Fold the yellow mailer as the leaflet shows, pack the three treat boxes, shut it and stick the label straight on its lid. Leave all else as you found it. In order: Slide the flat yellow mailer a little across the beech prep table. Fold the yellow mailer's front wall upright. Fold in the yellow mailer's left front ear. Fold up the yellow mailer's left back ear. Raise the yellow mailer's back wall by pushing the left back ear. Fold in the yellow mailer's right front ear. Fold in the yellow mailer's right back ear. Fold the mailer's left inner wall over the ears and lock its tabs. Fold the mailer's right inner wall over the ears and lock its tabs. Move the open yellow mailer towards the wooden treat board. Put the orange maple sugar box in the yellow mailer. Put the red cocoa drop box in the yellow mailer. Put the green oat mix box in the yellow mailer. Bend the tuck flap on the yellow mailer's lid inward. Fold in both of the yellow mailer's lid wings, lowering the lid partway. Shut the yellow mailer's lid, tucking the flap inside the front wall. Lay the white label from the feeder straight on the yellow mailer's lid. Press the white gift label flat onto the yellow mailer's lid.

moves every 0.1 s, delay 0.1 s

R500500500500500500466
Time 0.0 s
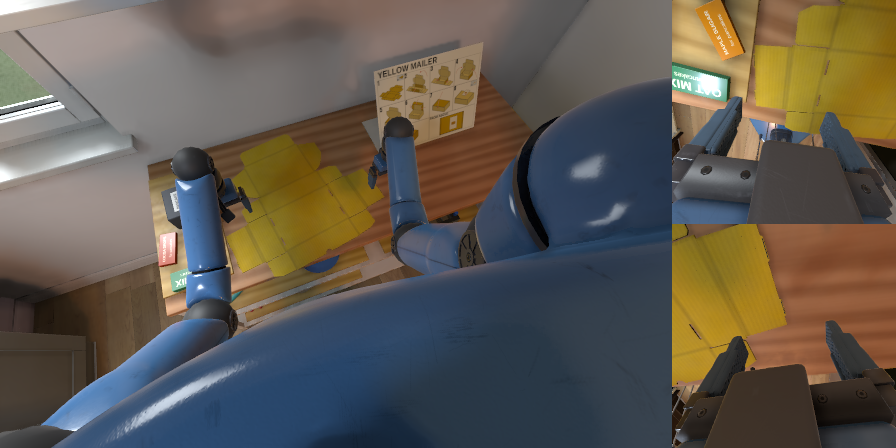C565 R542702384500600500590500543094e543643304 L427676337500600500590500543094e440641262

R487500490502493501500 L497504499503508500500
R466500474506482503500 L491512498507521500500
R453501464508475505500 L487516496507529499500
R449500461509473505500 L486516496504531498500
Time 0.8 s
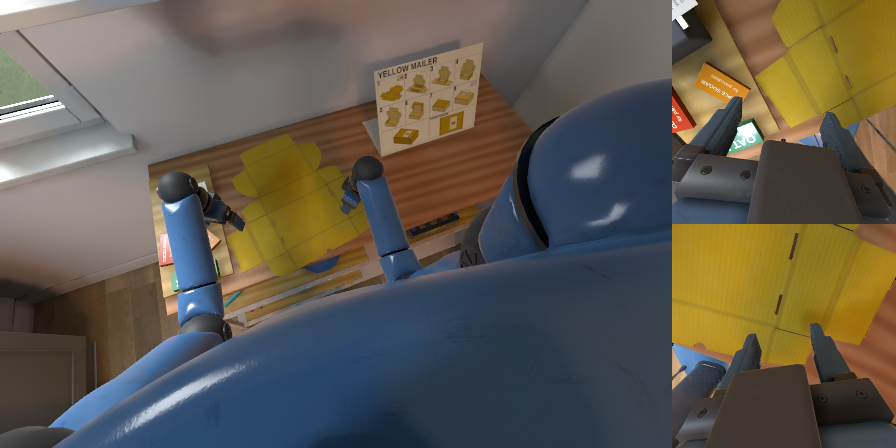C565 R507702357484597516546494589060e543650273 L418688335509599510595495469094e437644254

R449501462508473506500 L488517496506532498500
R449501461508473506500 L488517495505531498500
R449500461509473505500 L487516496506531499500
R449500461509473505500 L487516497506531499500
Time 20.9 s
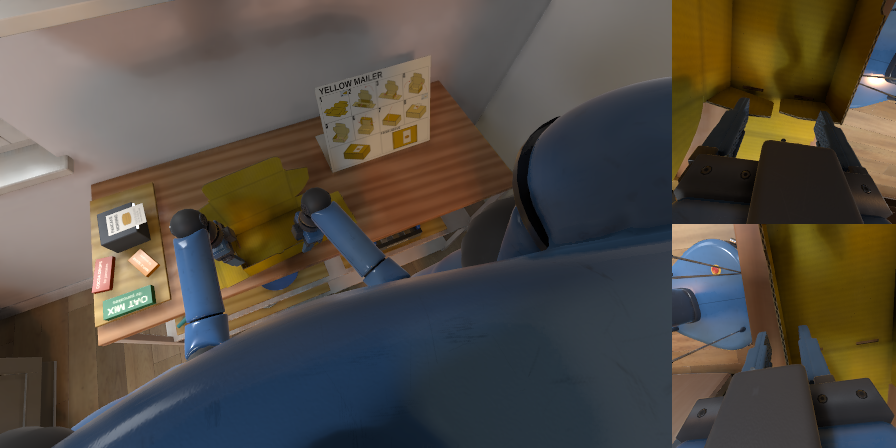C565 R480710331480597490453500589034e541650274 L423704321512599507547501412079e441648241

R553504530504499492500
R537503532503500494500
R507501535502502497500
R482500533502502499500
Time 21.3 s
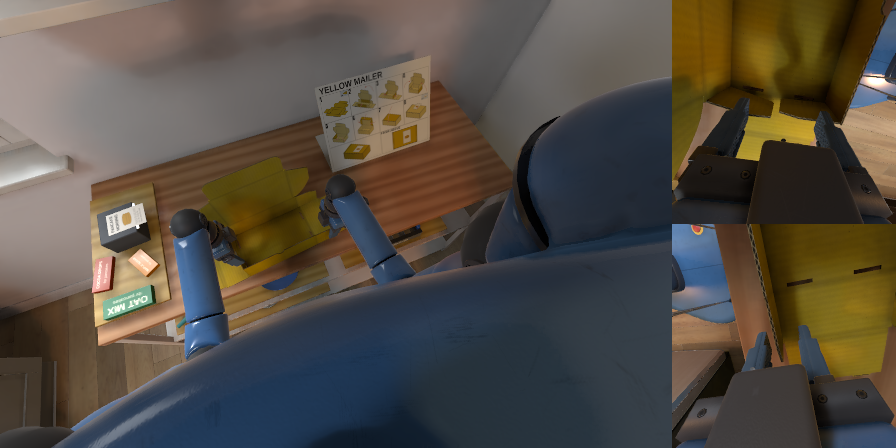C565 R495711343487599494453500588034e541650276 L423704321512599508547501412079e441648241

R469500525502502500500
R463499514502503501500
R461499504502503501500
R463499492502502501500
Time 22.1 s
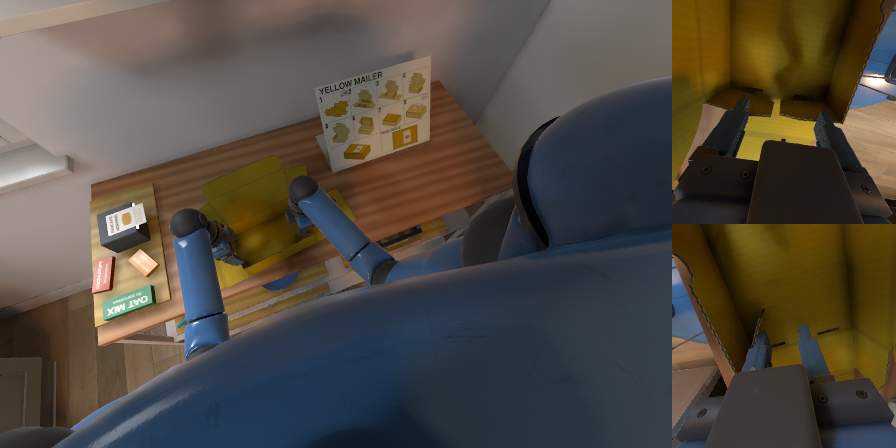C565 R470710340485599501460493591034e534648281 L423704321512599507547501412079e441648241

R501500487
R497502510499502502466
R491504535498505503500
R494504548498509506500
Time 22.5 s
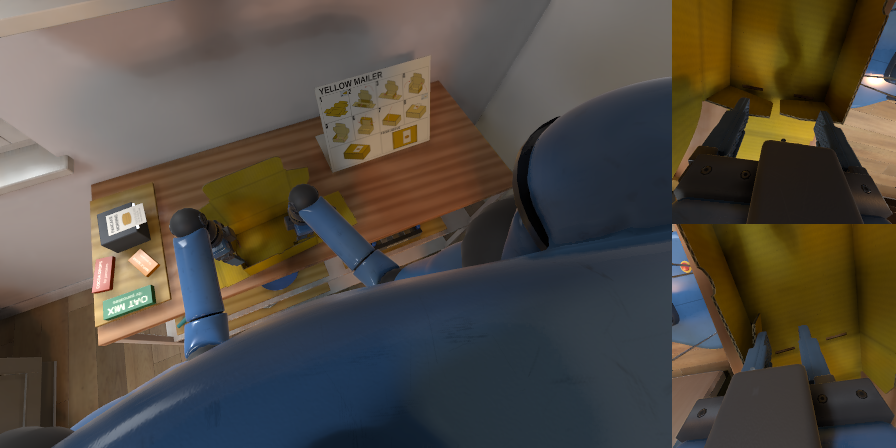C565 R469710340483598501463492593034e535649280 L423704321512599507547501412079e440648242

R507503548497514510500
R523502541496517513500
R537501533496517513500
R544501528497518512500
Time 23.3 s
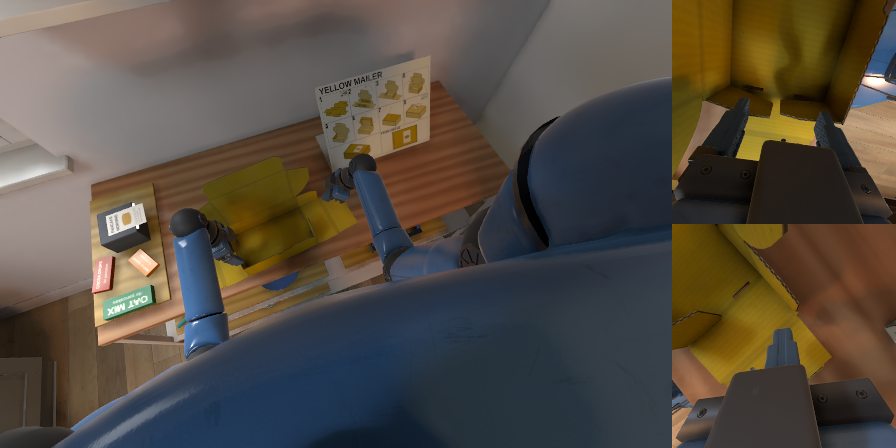C565 R491711374451587508513499599000e538647291 L423704321512599507547501412079e441648241

R469502527
R464503504499503501500
R473503482497506500500
R487503468495512498500
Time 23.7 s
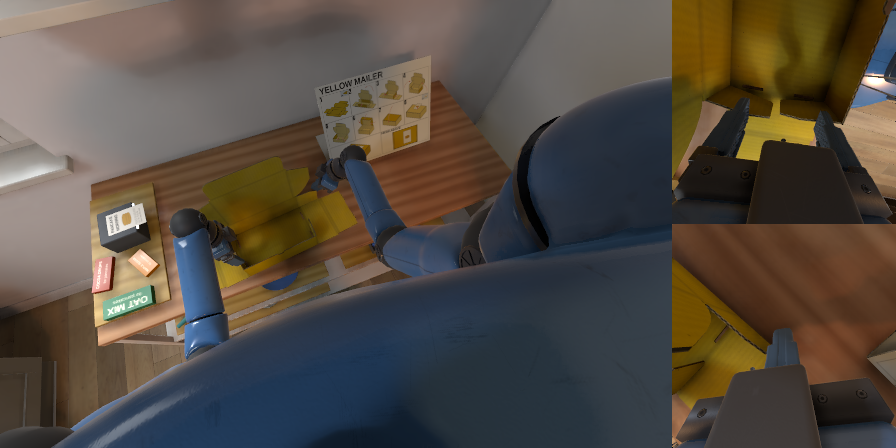C565 R480712381447584510523503597000e534643302 L423704321512599507547501412079e441648241

R500502463494519495500
R501503462494523494500
R494502464496525493500
R485500467497525494500
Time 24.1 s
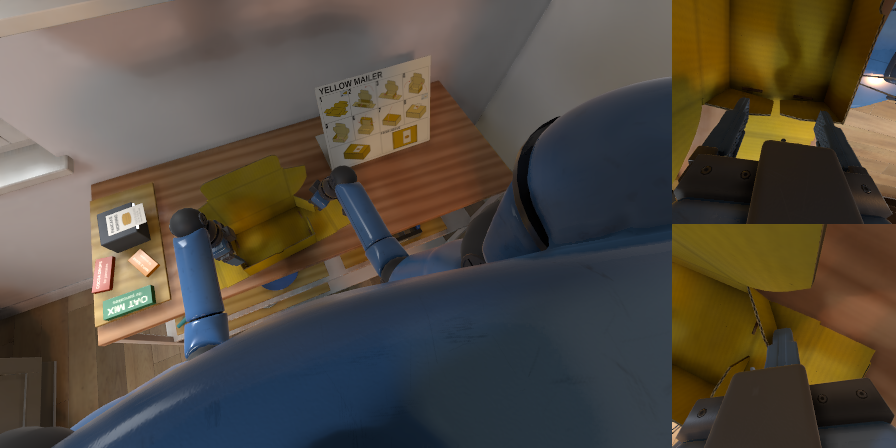C565 R478713366457589518551508586000e537648286 L423704321512599507547500412079e441648241

R477500472497523495500
R469501481497522495500
R463501491498520495500
R462500502499517495500
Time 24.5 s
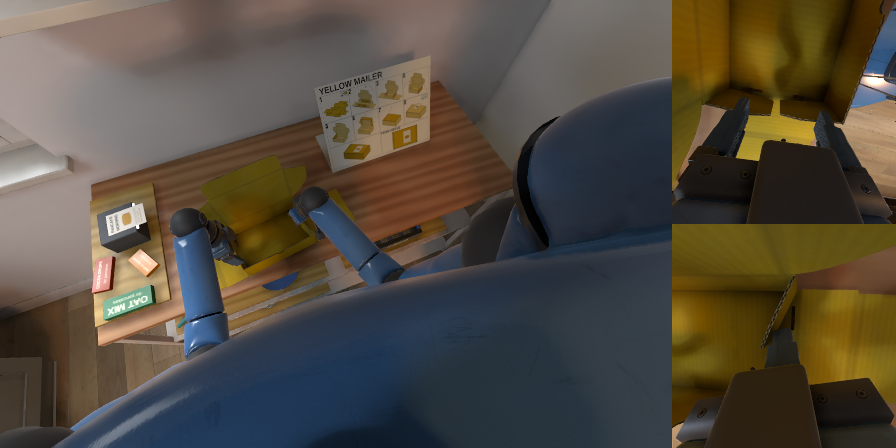C565 R467713355474593527578504562000e536649279 L423704321512599507547500412079e440648242

R466500511498514496500
R476500512499509497500
R489500507499504499500
R497500503
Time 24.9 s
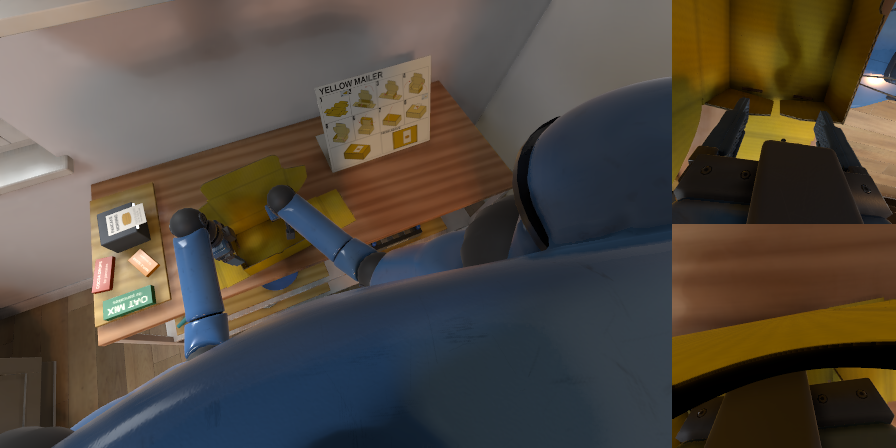C565 R455713358484594530588499547000e524646288 L423704321512599507547501412079e441648241

hold
hold
hold
R505483494502500501540
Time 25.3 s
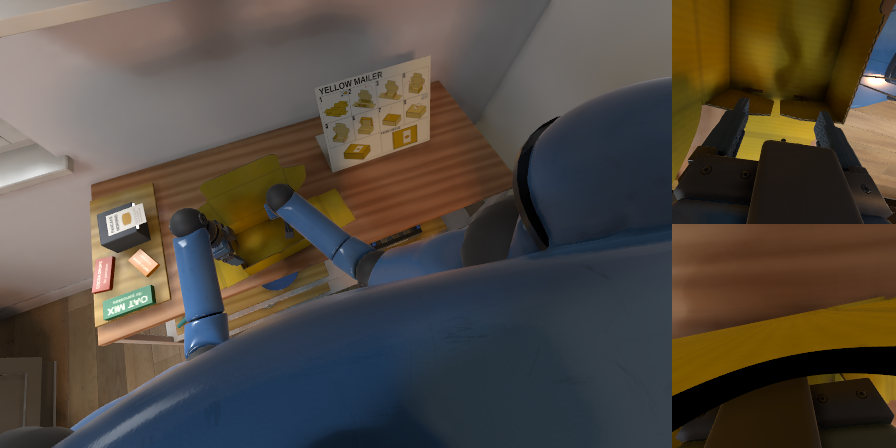C565 R455713358484594529588500547000e523645289 L423704321512599507547501412079e441648241

R512466486504500502540
R520463484504499502540
R527468487504500502540
R536485496504500502540
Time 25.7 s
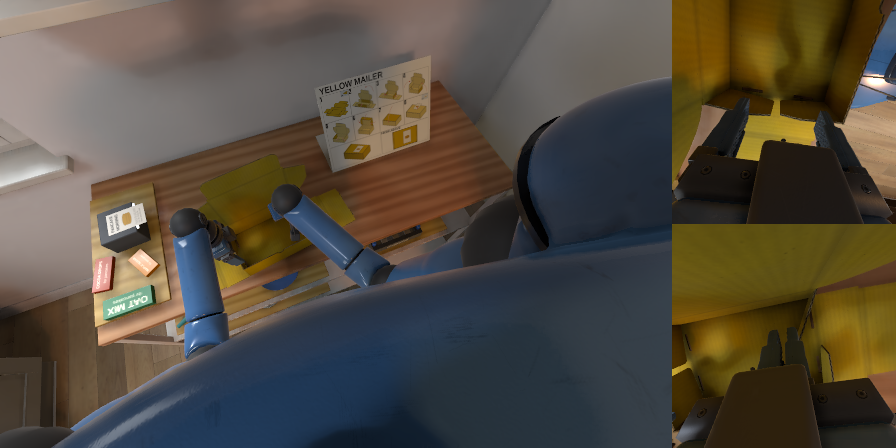C565 R461699353481592534588500547016e531648282 L423704321512599507547501412079e441648241

R539501504504500501540
R526505504
hold
R500501501500500500500
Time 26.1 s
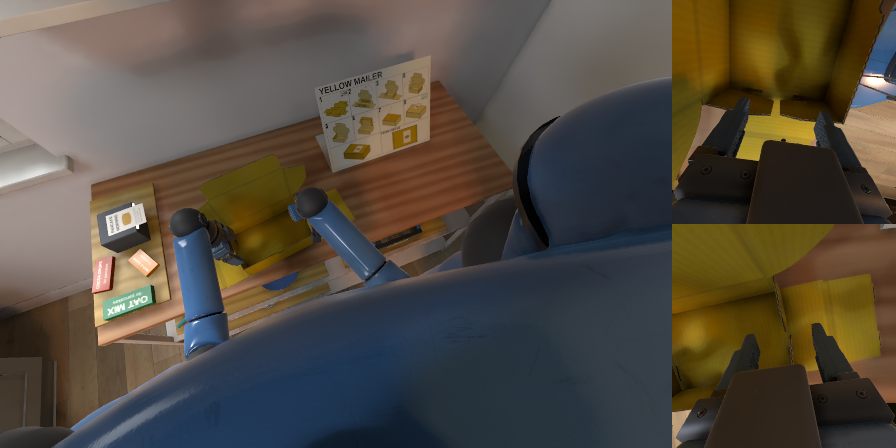C565 R474697353479590538588500547063e541650273 L422704321512599507547501412079e440648241

hold
hold
R497524504500499500500
R493545507
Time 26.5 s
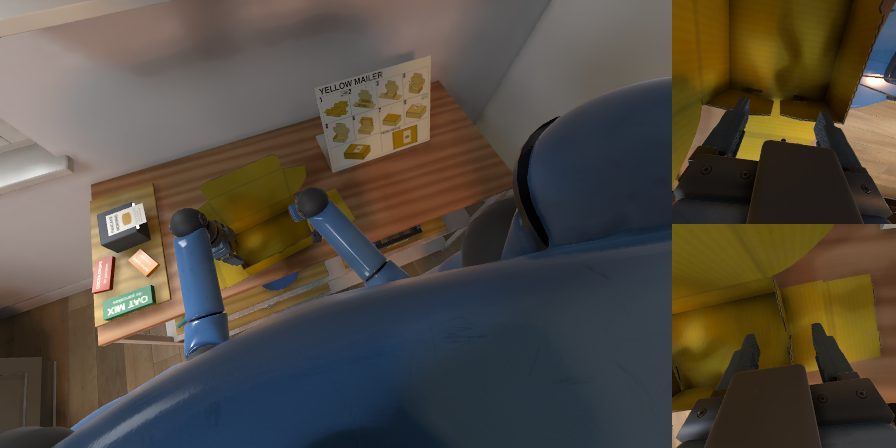C565 R474699353479590539588500547063e541650273 L423704321512599507547501412079e441648241

R492546508501499501500
R493537507
R497522503501499500500
hold
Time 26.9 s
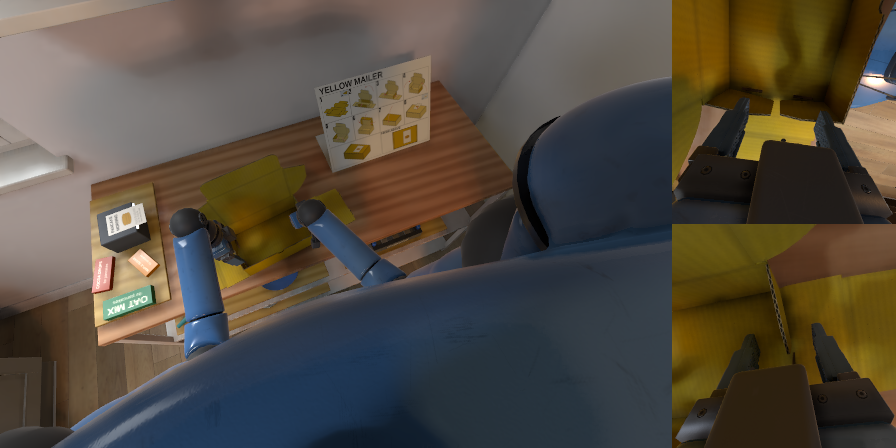C565 R472717356478589539587500549063e538649276 L423704321512599507547500412079e441648241

R499501500
R499501501500500500460
R499500501500500500460
R500500501500500500460
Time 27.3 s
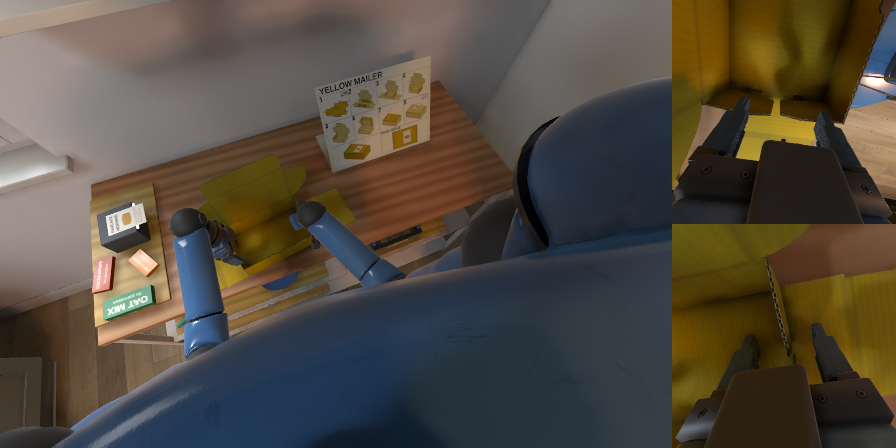C565 R471718356478589540587500549063e538649276 L423704321512599507547500412079e441648241

hold
R499501500499500500460
R499501500499500500460
R500500501500500500500
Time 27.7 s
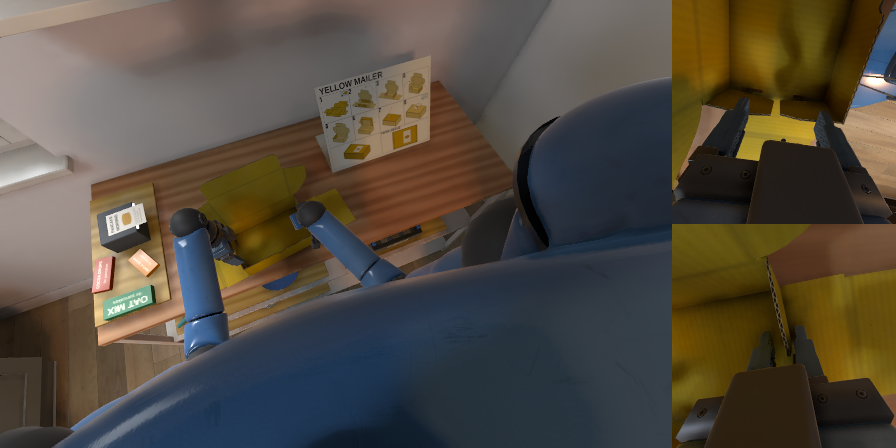C565 R471718356478589539587500549019e538649276 L423704321512599507547500412079e441648241

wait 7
R498501500
hold
R498500500
hold
hold
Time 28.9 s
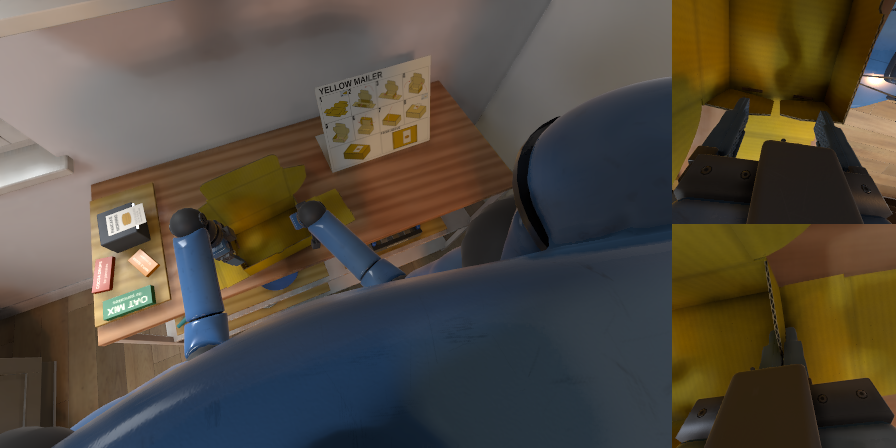C565 R471718356478589539587500549006e538649276 L423704321512599507547500412079e441648241

L500495500
L497484498500499499460
L482480490500491496460
L468485480500482492460
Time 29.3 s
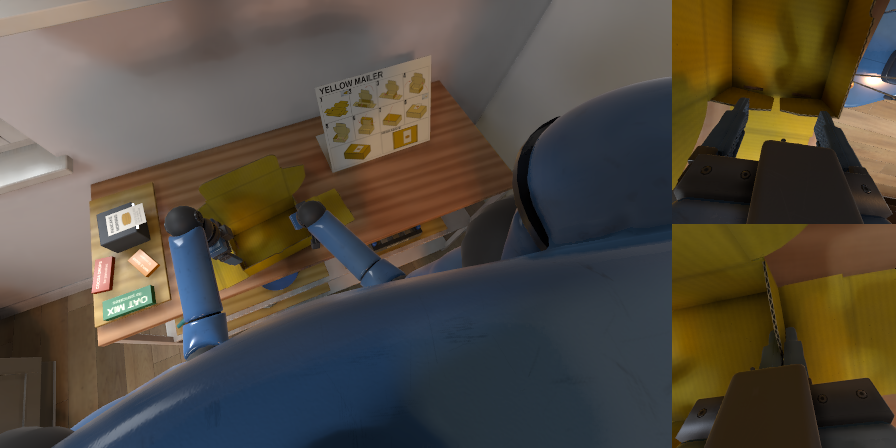C565 R471718355478589539587500549006e539649276 L420698318515599507552499415079e440648240

L463494476500473487500
L464501477500466485460
R500501500499500502500 L466505477500464484460
R501500500497500505500 L466506477500463484462
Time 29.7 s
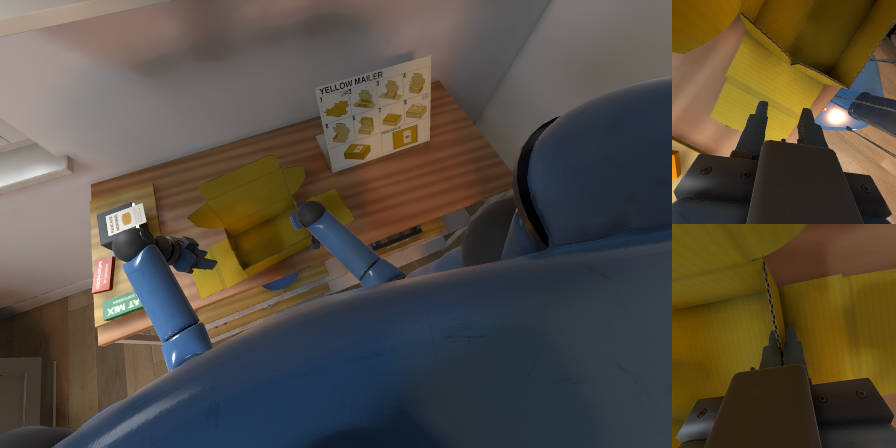C565 R471718356477589539587501549006e539649276 L404697308530593519584484448023e437648235

R501501501496500507500 L467506477500463484500
R501501501496500507500 L468506477500464484500
R501501500496500506500 L470511478499464484500
R501501500497500506500 L473518482499465484500
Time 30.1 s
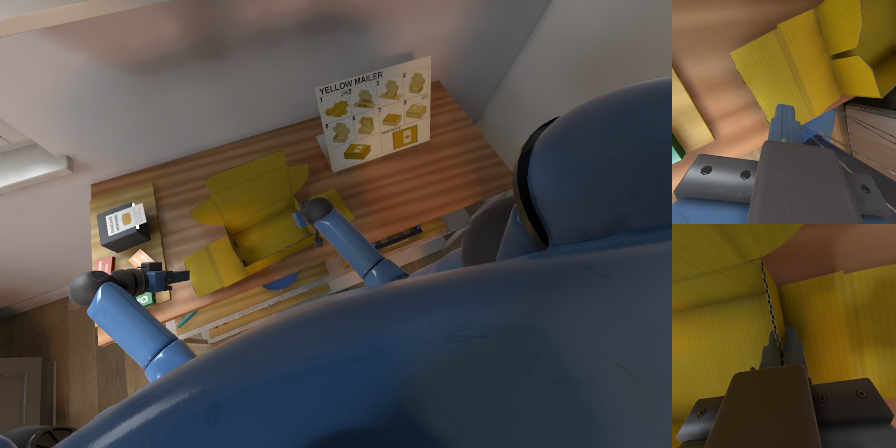C565 R472718356469589534587511549006e539649276 L391700299537586537593463493000e435649232

R501501500498500504500 L483530490500473488500
L492539499500482493500
L498536503500491497500
L500526504
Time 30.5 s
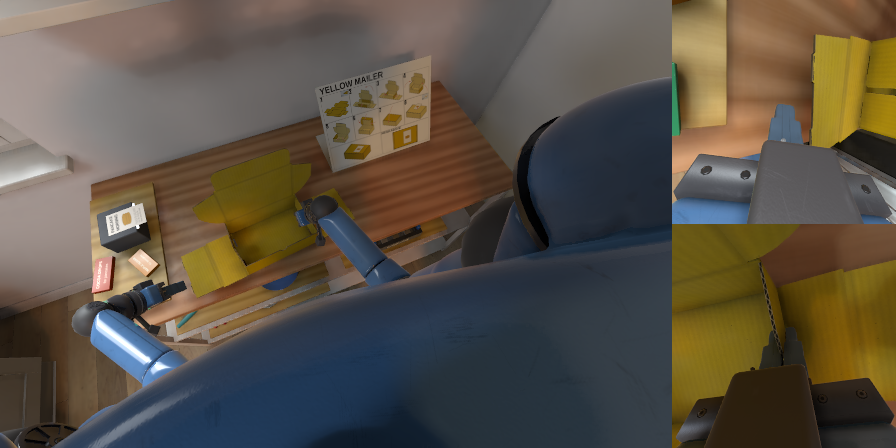C565 R472718356466588532586516548006e540649275 L385714296535579550581448526000e434648231

L500513502
L500503501
hold
hold
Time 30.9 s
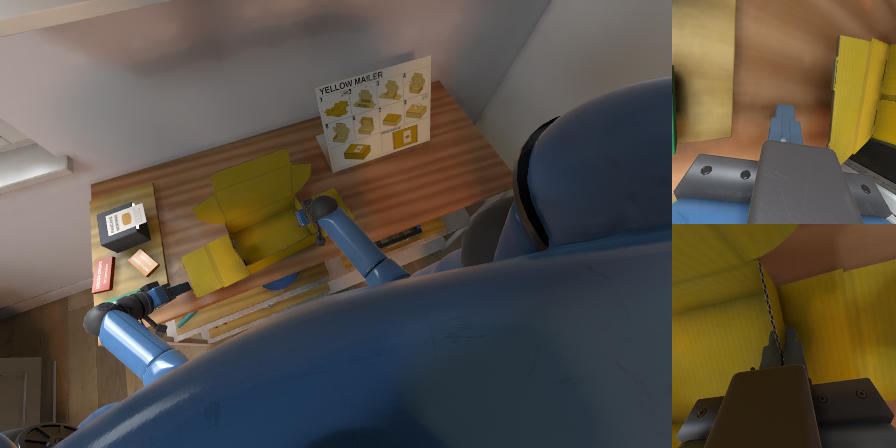C565 R472718356466588532586516548006e540649275 L385719296534579550581448526000e432648232

L509500506502502496500
L519499511504503491500
L526496515507505486500
L530493517510506483500
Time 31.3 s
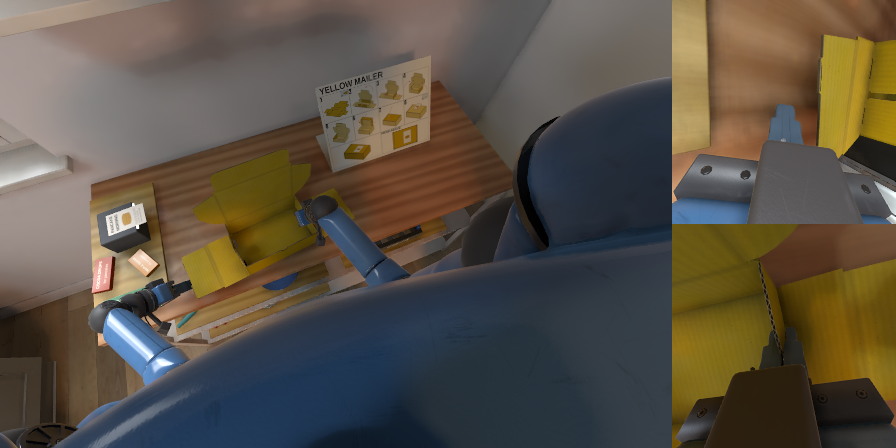C565 R472718356466588532586516548006e540649275 L390719300543574552577440521000e431648232

R499501500502500497500 L531488518510507483500
R498501500505500493500 L532484518509506485540
R498501500506500491500 L528481516503502494540
R498501500505500492500 L523480513497498505540
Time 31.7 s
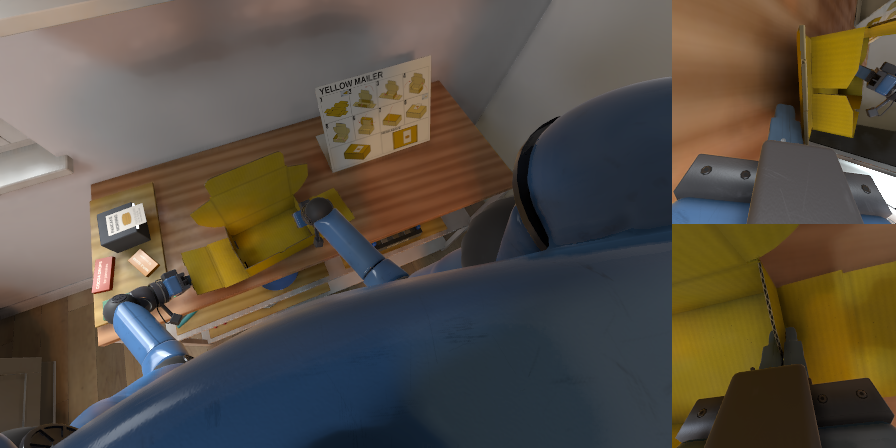C565 R472718356473589537587506549006e540649276 L405712308562555556563422507005e430647235

R499500500503500495500 L514480510493494515540
L506481507490491522540
L502480506488490525540
L501478507487489529540
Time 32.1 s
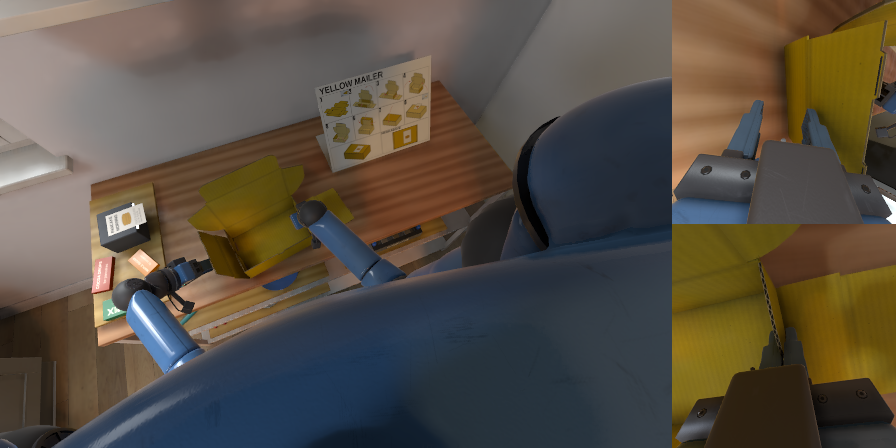C565 R471718356476589538587502550006e539649276 L409703312535578551581447526062e445650226

L500476508486488532532
L500475508485487533500
L500478507488488528500
L500487505495493515500
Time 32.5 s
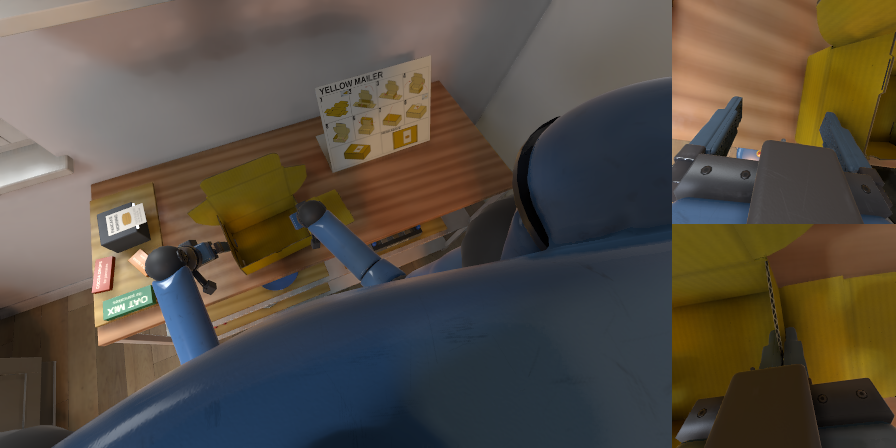C565 R471718356477589539587501549006e539649276 L409694315490593536588492546094e448650221

hold
hold
L509504521501504500500
L519509540503507501500
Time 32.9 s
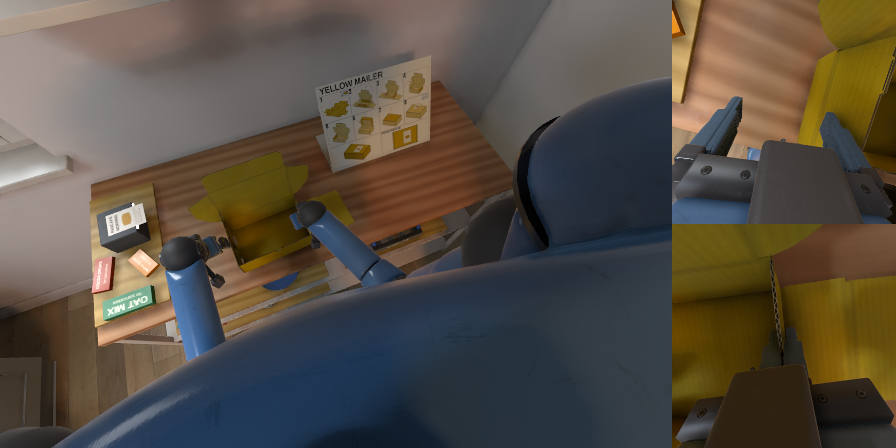C565 R472718356477589539587501549007e539649276 L411693319481592534588500548093e447650224

R499501500500499499500 L522514535504505502500
L520519519505501502500
L513524507505500501500
L505525501504500501500
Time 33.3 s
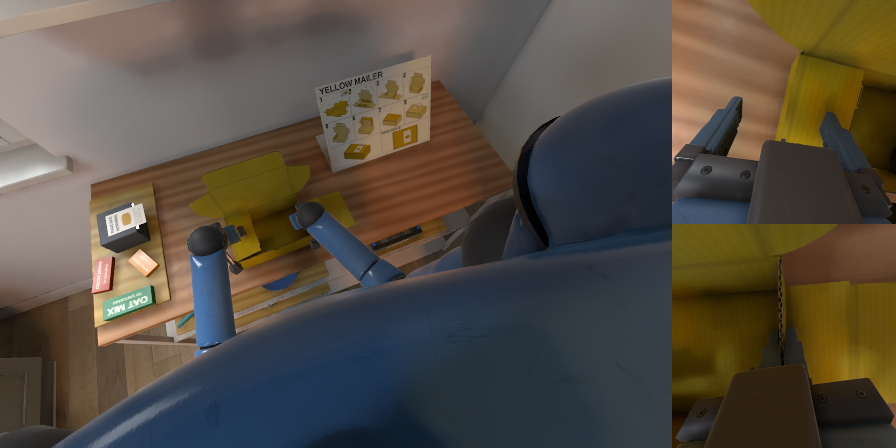C565 R471718356479589541587498549007e538649276 L418699328480590540590501544094e446650227

L500525501
L497526503500500501460
L494530507496499502460
L493532510493497503460
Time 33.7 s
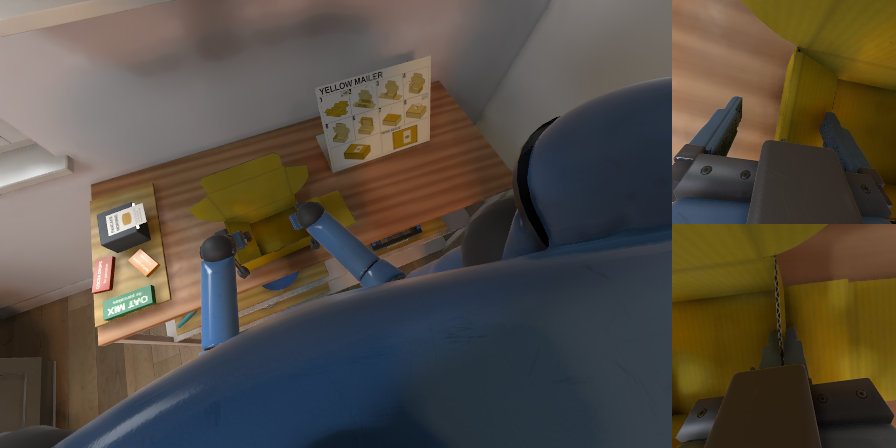C565 R471718356479589541587498549007e538649276 L418711330479589541590501544094e446650227

L495520507495497503460
L497506502498499502460
L498500499500500501460
L498500499500500500460
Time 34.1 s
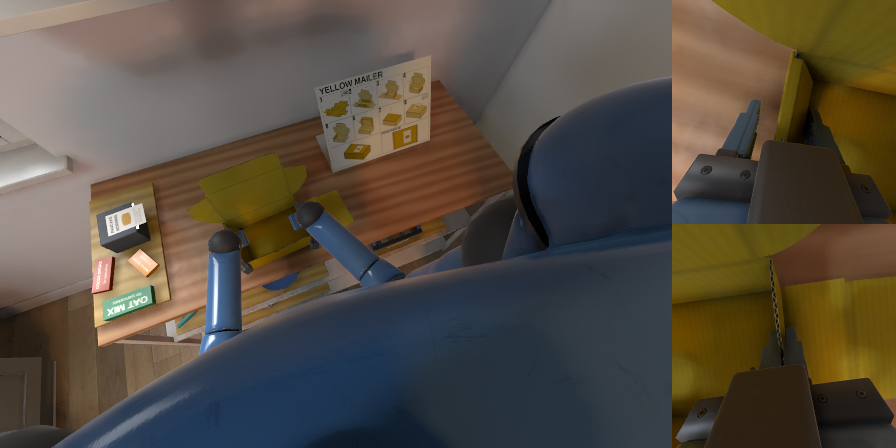C565 R471718356479589540587499549006e538649276 L416718332475590535588506546051e445649234

L497500499499500500464
L497500499500500501500
L499501501502501501500
L500498505506502500500
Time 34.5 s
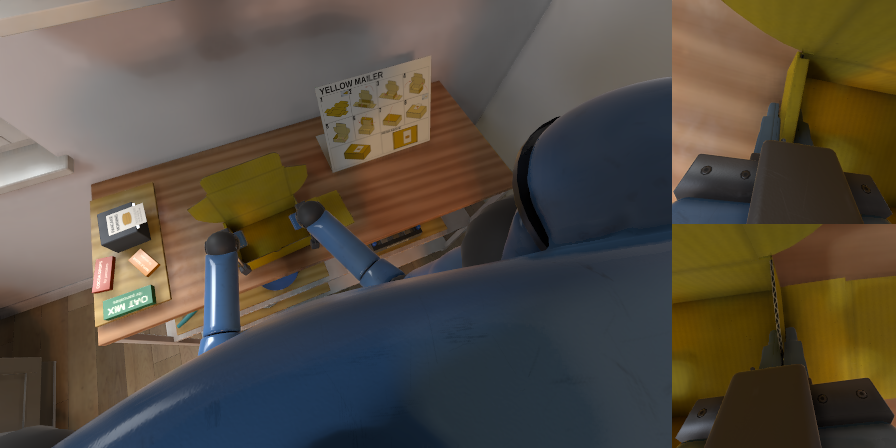C565 R471718356478589540587499549006e538649277 L416717332478590537589503545013e445649234

L500497504
L500497502503500501500
hold
hold
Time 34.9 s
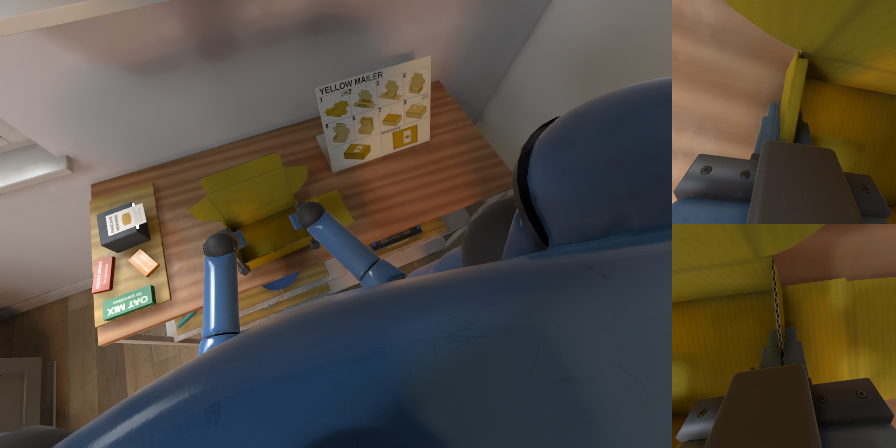C565 R471717356478589541587499549006e539649276 L416717333479589540590501544013e445649233

hold
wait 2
L501503501503500500507
L501507501
L500510501
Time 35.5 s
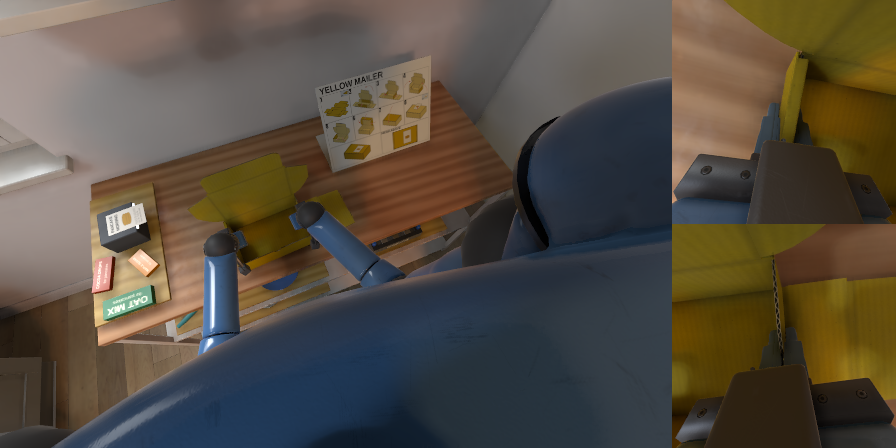C565 R471717356479589541587498548006e538649276 L416718333480589541590500544013e445649233

L499510501
L499514499
L500517499501500501507
L500517498
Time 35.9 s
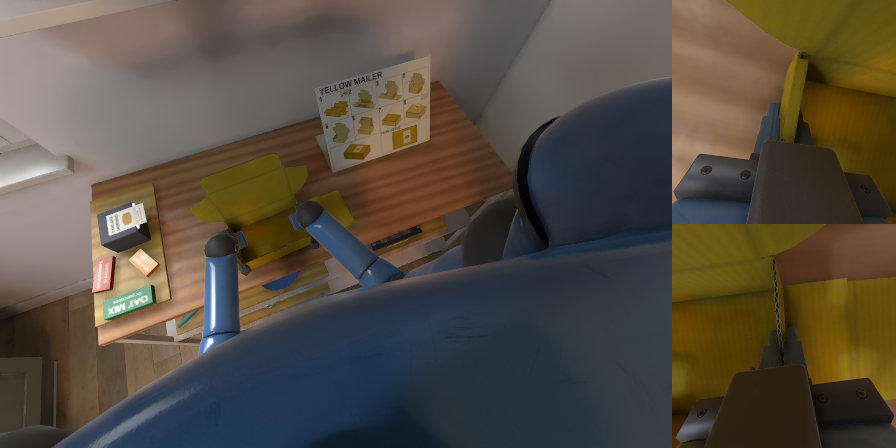C565 R471718357480589540588498548007e537649278 L416719335479588542590500543014e444649234

hold
hold
hold
hold
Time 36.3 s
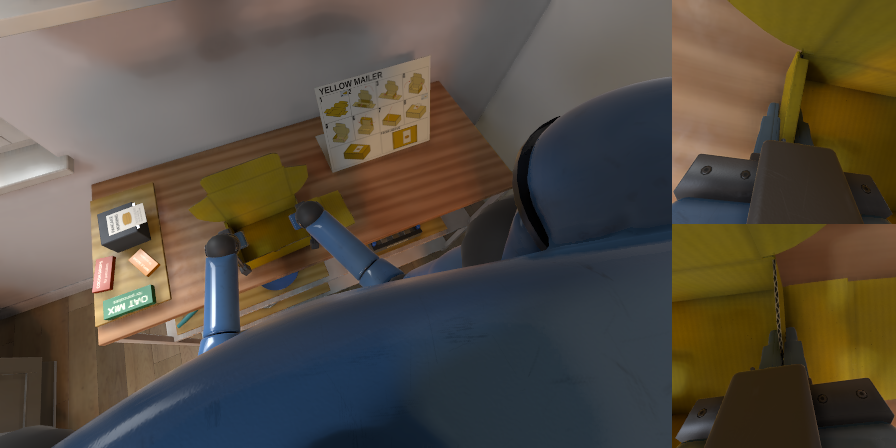C565 R471718357480589540588498548007e537649277 L416719335479588542590500543014e444649234

R499500500499499502523 L499509498
L499502498
L500501498
R499498501 L500500499
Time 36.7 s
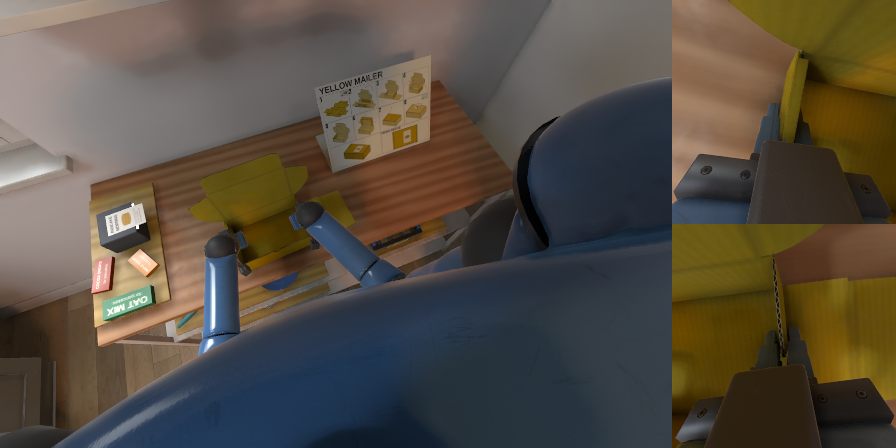C565 R472718355479589539587499549028e539649276 L416718333480589542590500543014e445649232

R500487500
R500474498
R503459493
R508449491499499501470
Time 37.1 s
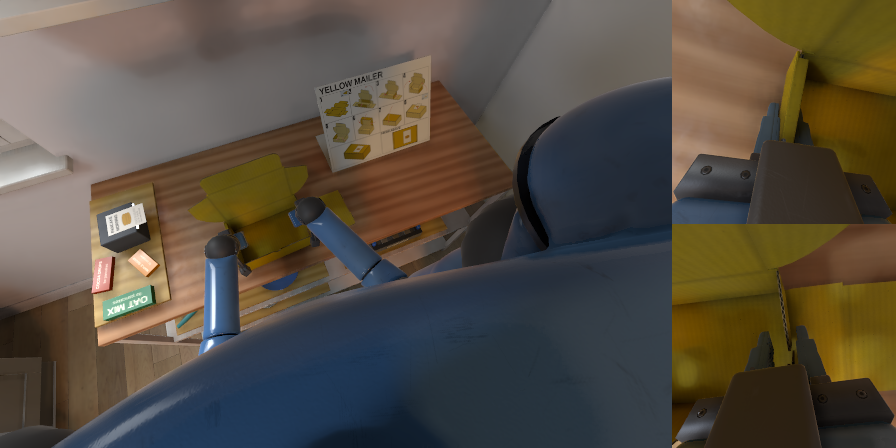C565 R472710355478589539587500549030e539649275 L416718333479588542590500544014e445649232

R522457498495498503500
R536472508491498506500 L500501499501500500500
R545489518488497509500 L499501500502500498500
R550502525487497510500 L499501500503500497500
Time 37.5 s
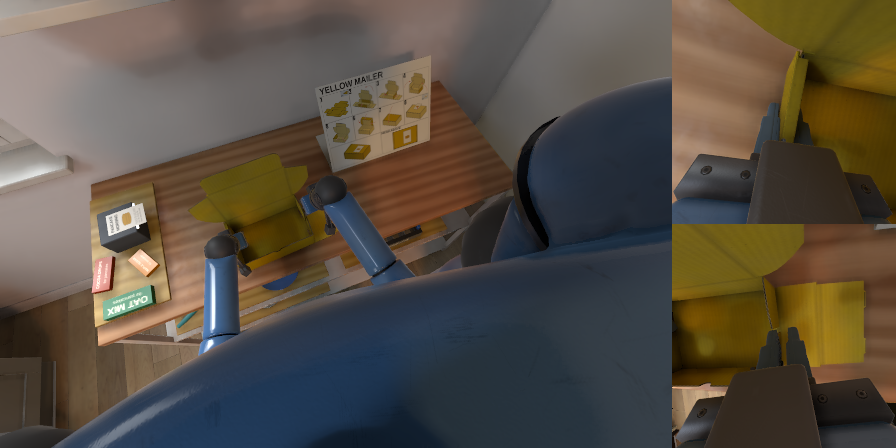C565 R483693356470591530585511551004e543650272 L416718333480588542590499544014e445649232

R552506527487497510500 L499501500503500496500
R551508526487496510500 L499501500503500496500
R546515524487496510500 L499500500503500496500
R539525520486497510500 L500500501504500497500
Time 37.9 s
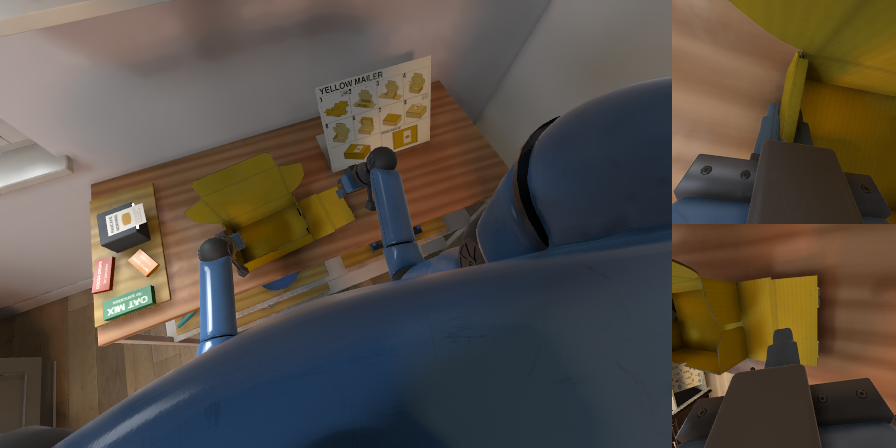C565 R508698369452588506577539551000e543648285 L416719333486588545589491544014e445649231

R522538511488497508500 L500500501503500498500
R506547503491498506500
R498541499495499503500
R496528497498500501500
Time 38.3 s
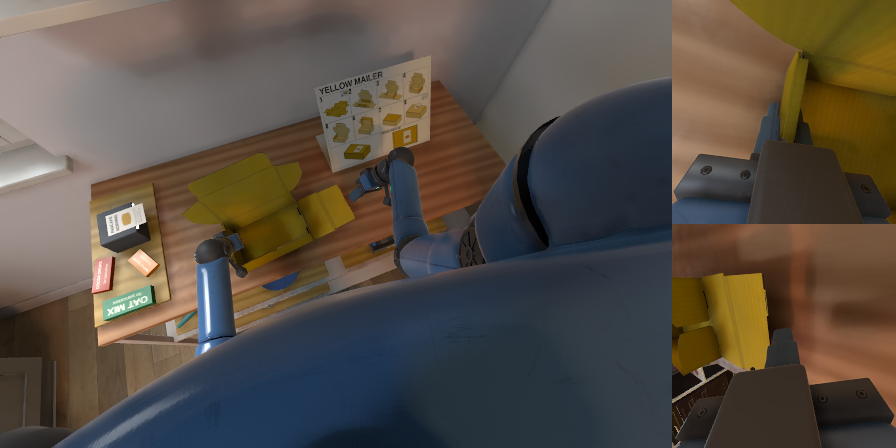C565 R514714371443582492571553547000e545645297 L416719333488588546589489544014e444649231

R489514494498499504500
R481503491496498508500
R474496488494497513500
R469493486492496518500
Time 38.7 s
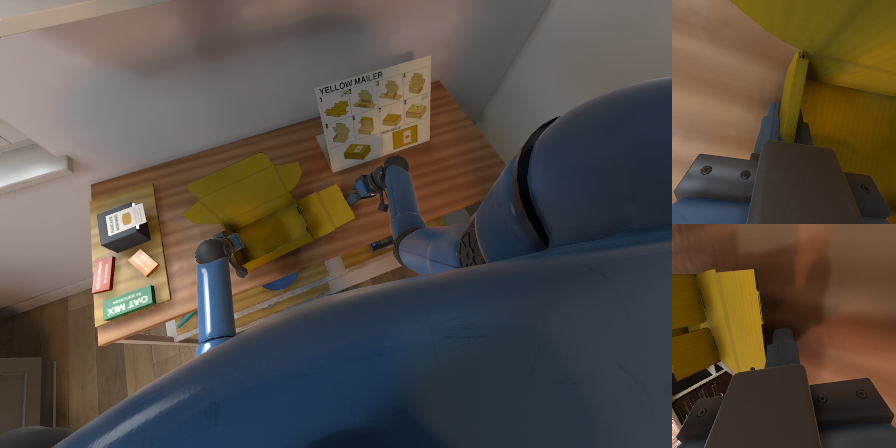C565 R507719369436576487564562545000e544644302 L416718333488588546589489544014e445649231

R466489484491496519500 L501501502500501503500
R464486482492496516540 L504501503500501504507
R467484483496498507540 L505501503500501504500
R475481488502501496540 L501501501499500506507
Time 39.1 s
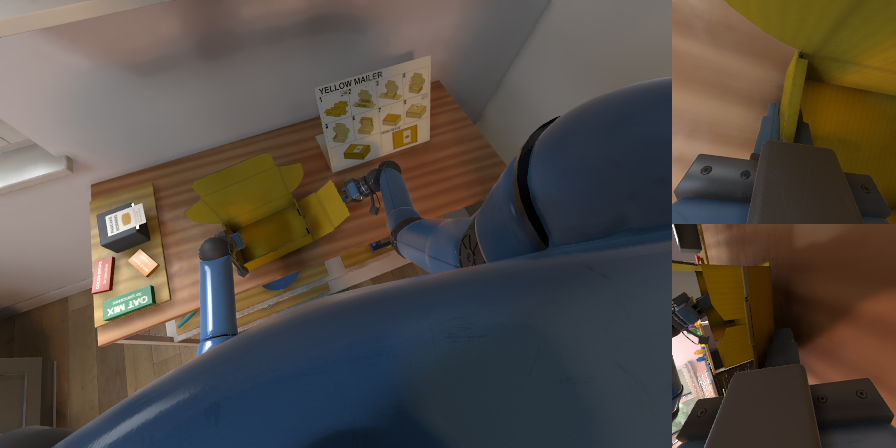C565 R493713362421556475544580540000e543642307 L416718333484589543590495544014e444649232

R484482490507503488540
R491484494511505484540
R496484497514507482540
R497482498516508478540
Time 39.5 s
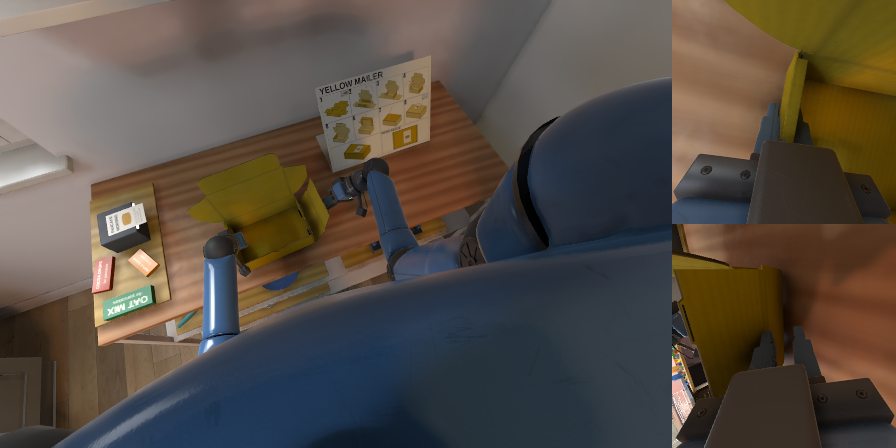C565 R487705359435576491564560547038e541648287 L416718333481589543590499543014e445649232

R496478498519510473540
R496476498522511470540
R496475497522511470528
R496480499516509479500
